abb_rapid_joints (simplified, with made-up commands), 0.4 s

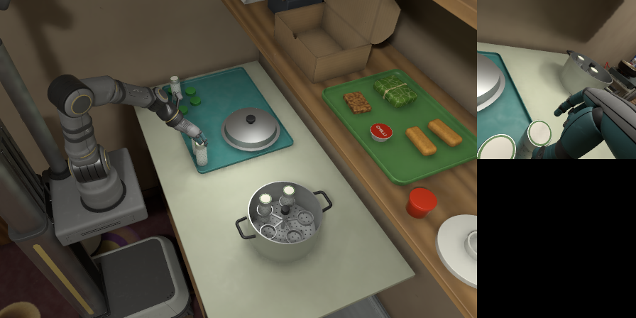R joints -84 -5 -58 135 -61 47 135, 415 57 940, 24 14 -96, 50 -87 0, 35, tips 13 6 104, 13 72 105, 6 36 62. Torso joints 519. Base. Camera 192 -879 1952, 24 60 -76, 93 -38 -1
MoveAbsJ [-84.4,-5.2,-58.1,135.3,-61.0,47.4,134.9], v10, fine, tool0;
g_MoveTo 35.2;
Set_thumb [12.9,6.4,104.5];
Set_index [13.3,72.0,105.4];
Set_middle [5.6,36.4,62.3];
Set_torso [518.5];
Set_base [0.0,0.0,0.0];

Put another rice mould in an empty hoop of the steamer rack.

MoveAbsJ [-83.3,5.4,-59.1,134.8,-56.1,38.0,134.9], v150, fine, tool0;
g_MoveTo 28.1;
Set_thumb [12.9,11.4,104.5];
Set_index [13.3,67.0,105.4];
Set_middle [5.6,36.5,61.7];
Set_base [-0.1,0.0,0.0];
